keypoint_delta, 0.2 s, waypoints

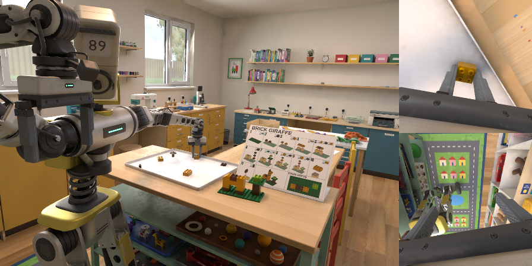R -238 131 459, 0 100 0, -33 0 -94, 110. L 0 491 1597, 0 100 0, 99 0 10, 31. Base. Camera 514, 1 21 98, 100 -4 0

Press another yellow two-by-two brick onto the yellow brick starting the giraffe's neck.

L500493500490501498510501500 B500500500
